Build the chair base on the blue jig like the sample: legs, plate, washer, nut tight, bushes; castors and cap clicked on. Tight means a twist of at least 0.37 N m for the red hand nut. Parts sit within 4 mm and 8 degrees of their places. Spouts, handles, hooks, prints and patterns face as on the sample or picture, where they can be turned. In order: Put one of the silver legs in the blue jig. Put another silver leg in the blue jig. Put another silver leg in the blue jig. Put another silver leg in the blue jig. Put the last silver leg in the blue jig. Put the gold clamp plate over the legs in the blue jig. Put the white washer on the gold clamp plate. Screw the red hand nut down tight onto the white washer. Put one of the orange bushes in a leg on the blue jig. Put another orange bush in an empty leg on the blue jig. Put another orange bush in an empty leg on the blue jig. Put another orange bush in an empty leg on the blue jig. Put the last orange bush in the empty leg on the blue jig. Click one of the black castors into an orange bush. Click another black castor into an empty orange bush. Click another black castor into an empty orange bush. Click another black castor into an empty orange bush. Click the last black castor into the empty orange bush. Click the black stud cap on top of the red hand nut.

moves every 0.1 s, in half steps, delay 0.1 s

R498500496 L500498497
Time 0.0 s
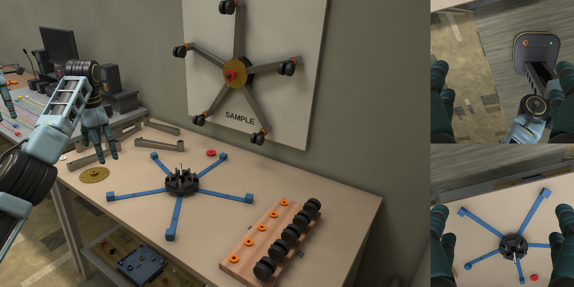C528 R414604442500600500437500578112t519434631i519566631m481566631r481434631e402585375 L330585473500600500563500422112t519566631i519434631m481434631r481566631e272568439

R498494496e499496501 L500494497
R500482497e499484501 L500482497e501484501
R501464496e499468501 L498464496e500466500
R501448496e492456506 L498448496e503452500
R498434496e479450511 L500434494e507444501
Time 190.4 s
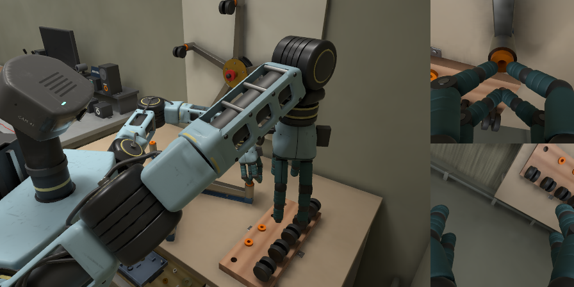C528 R529579358500600500513500599112t519434631i519566631m481566631r481434631e473561321 L531653472524596489534502594008t518512629i519488630m481495630r481505630e443595489

hold
hold
L500514500t500476486i500536475m500535472r500465472
L499508499t500473484i500539471m500537468r500462468
L497504500i500539470m500538467r500462467
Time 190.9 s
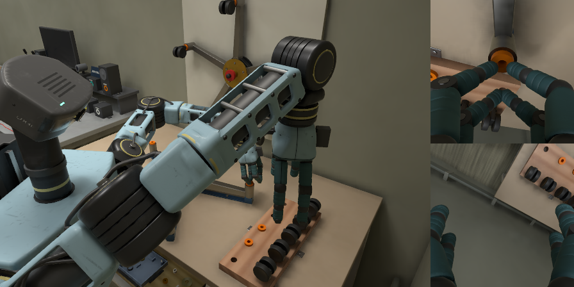C528 R529580358500600500513500599112t519434631i519566631m481566631r481434631e473561321 L531653472524597489534502594008t518512629i519488630m481495630r481505630e443595489

L499502499
L499500499t500480489i500531480m500529478r500471478
L499498499t500494497i500512494m500507494r500493494
L499494499t500504502i500497501m500489501r500511501
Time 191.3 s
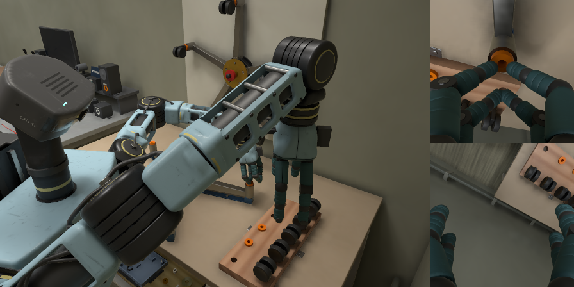C528 R530580358500600500513500599112t519434631i519566631m481566631r481434631e473561321 L532653472524597489534502594008t518512629i519488630m481495630r481505630e443595489

L499490499t500506502i500494501m500487501r500513501
L499480499t500507502i500493501m500489502r500511502
L497466497t500504501i500495501
L497444497t500501500i500499500
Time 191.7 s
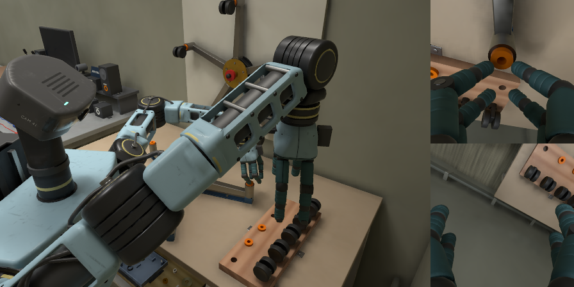C528 R530580358500600500513500599112t519434631i519566631m481566631r481434631e473561321 L532650473524596489534502594020t518518631i519482631m481483631r481517631e442595489

L497422497
L499410499
L500408497
L500424497
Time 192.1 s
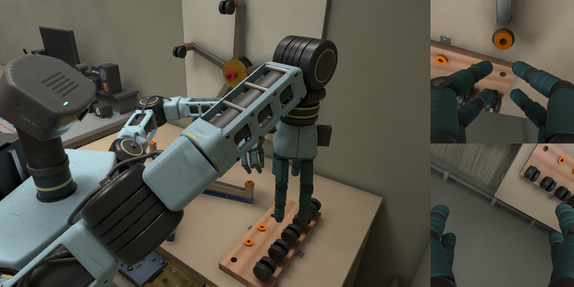C528 R530580358500600500513500599112t519434631i519566631m481566631r481434631e473561321 L532636473524596489534502594020t518518631i519482631m481483631r481518631e443595489

L500444497
L499468499
hold
L497494497
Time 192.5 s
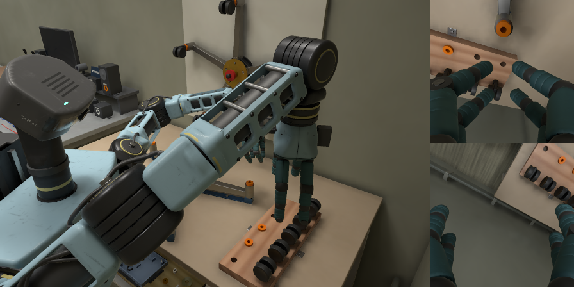C528 R530580358500600500513500599112t519434631i519566631m481566631r481434631e473561321 L532629472524596489534502594020t518518631i519482631m481483631r481518631e445596489

hold
hold
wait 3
R494490497e500494506 L499488499e503496500
R494474497e500478506 L499472499e503480500
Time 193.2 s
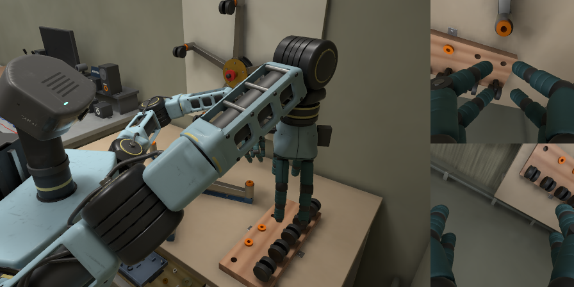C528 R530579358500600500513500599112t519434631i519566631m481566631r481434631e473560321 L532629472524596489534502594020t518518631i519482631m481483631r481518631e445596489

R497454497e499466516 L499452499e506466500
R497442497e498454520 L497440497e506454500
R497436497e497448519 L497434497e506448500
R496440499e499446507 L497440497e503444500
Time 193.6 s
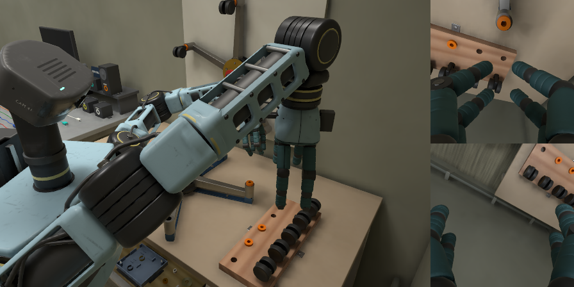C528 R530570358500600500513500599112t519434631i519566631m481566631r481434631e473553323 L532620472524596489534502594020t518518631i519482631m481483631r481518631e446589489

R494454497e505446486 L497454497e497444500
R496474496e506464484 L497472497e497462500
hold
R497498497
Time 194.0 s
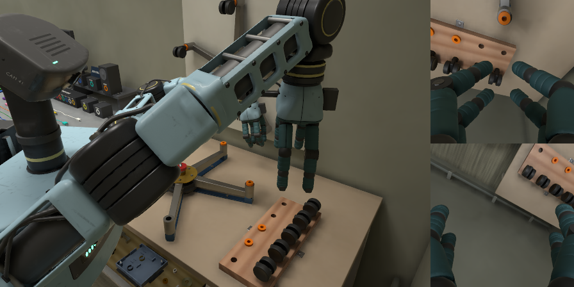C528 R530564358500600500513500599112t519434631i519566631m481566631r481434631e473545321 L532614472524596489534502594020t518518631i519482631m481483631r481518631e445581489

hold
L497498500
hold
hold
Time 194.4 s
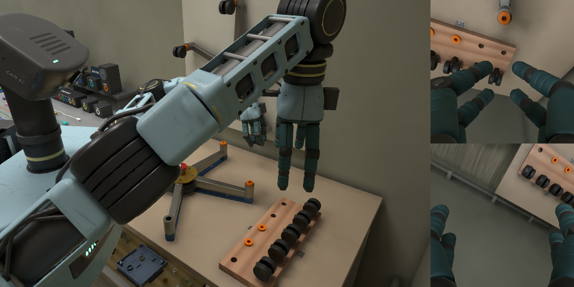C528 R530564358500600500513500599112t519434631i519566631m481566631r481434631e473546321 L532614472524596489534502594020t518518631i519482631m481483631r481518631e445581489

B500497503
R496500496 B498488515
B496474532
B495460549
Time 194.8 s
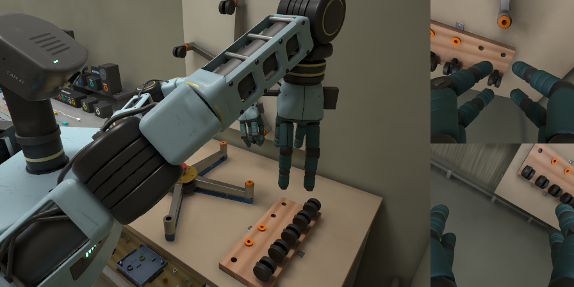C528 R530565360499600499509501600112t519434631i519566631m481566631r481434631e474545318 L526615474524596489530503595020t518518631i519482631m481483631r481518631e439581486

B494450560
B493445566
B493445567
B494449562
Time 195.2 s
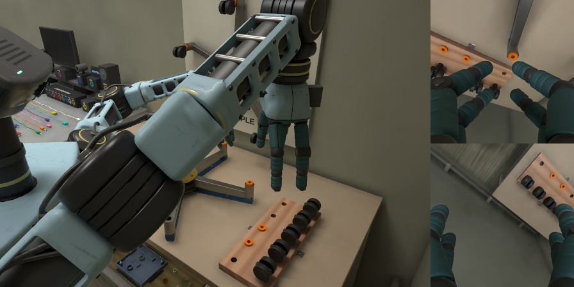C528 R523564357500600500490500600112t519434631i519566631m481566631r481434631e476545309 L499613469526596495512502599020t518518631i519482631m481483631r481518631e411581467

B495458551
B497471536
B498485519
hold
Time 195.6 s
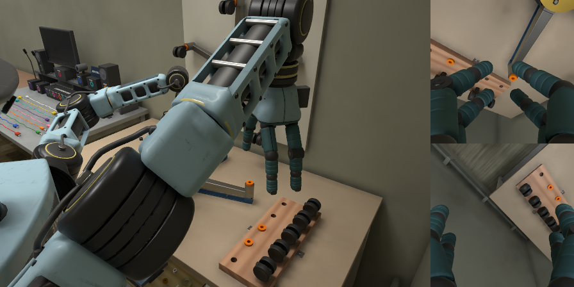C528 R520564357500600500479500598112t519434631i519566631m481566631r481434631e479546305 L483613466527596498501502600020t518518631i519482631m481483631r481518631e396581453

hold
hold
hold
hold
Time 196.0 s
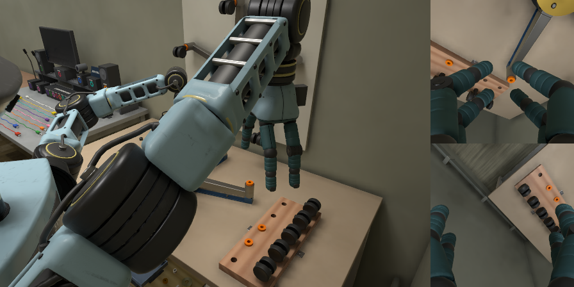C528 R520564359500600500479500598112t519434631i519566631m481566631r481434631e479546304 L483614467526596497501503600020t518518631i519482631m481483631r481518631e396581454

hold
hold
hold
hold
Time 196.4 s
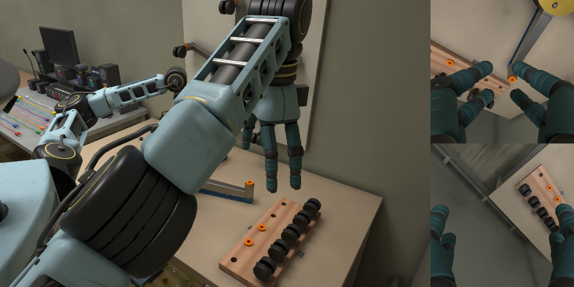C528 R520564358500600500479500598112t519434631i519566631m481566631r481434631e479546304 L483614467526596498501502600020t518518631i519482631m481483631r481518631e396581453

hold
hold
L511508488
L527522479500504500500
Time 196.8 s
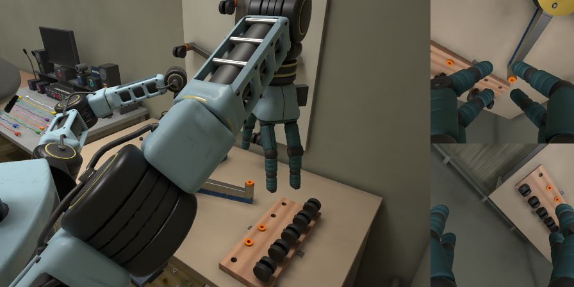C528 R520564358500600500479500598112t519434631i519566631m481566631r481434631e479546304 L484614466526596498501502600020t518518631i519482631m481483631r481518631e397581454

L549544464500508500500
L568562451501510501500
L584574441503514500500
L590578436503518500500
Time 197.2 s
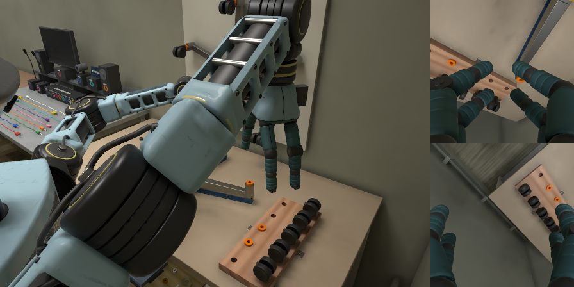C528 R520564358500600500479500598112t519434631i519566631m481566631r481434631e479546304 L494624459526597497506502600020t518518631i519482631m481483631r481518631e406587455

L590578433501520499500
L592578432501522499500
L593578433501524499500
L596578433501524499500
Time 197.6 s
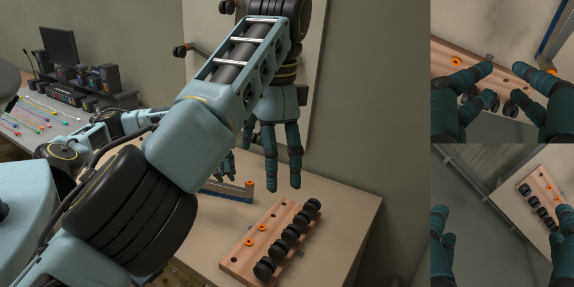C528 R520564358500600500479500598112t519434631i519566631m481566631r481434631e479545304 L510637448525597494519502598020t518518631i519482631m481483631r481518631e421596454

L596578433503524497500
L595576435503520497500
L592574438503518497500
L588570442501514499500
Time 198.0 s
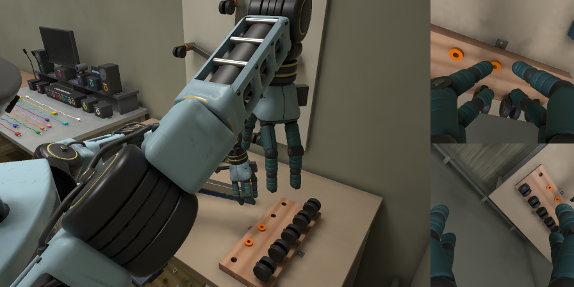C528 R520564358500600500479500598112t519434631i519566631m481566631r481434631e479545304 L527651437524597491531501595020t518518631i519482631m481483631r481518631e437605447

L571560451501510499500
L554546465
L529526480
hold
